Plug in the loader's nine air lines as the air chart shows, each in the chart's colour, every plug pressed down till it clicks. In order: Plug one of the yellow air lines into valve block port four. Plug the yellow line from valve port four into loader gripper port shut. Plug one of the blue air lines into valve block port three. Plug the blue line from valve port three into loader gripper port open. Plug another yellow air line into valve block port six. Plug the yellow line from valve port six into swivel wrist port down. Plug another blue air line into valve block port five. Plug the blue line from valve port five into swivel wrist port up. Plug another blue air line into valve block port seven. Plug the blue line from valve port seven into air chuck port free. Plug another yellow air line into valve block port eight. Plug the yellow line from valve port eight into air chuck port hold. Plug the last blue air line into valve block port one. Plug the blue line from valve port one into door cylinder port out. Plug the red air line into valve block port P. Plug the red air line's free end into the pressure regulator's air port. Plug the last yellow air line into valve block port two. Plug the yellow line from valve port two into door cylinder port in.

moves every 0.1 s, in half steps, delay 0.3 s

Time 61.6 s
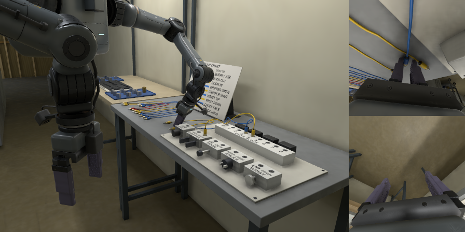C518 R453579365500600500522500597094e401476326 L504614559462590519456500410022e498498585

hold
hold
hold
hold
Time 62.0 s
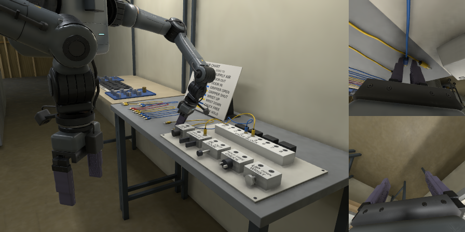C518 R453579365500600500522500597094e401476326 L504614558462590519456500410022e498498584

hold
hold
hold
L508502499
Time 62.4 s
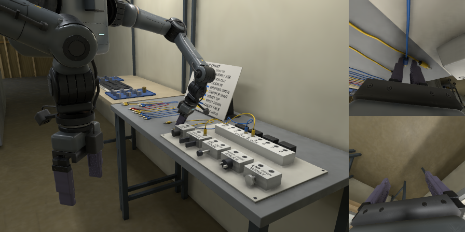C518 R453579365500600500522500597094e401476326 L505614558462590519456500410022e498498584

L516504499500500500478
L512504498
L506502499
hold
hold
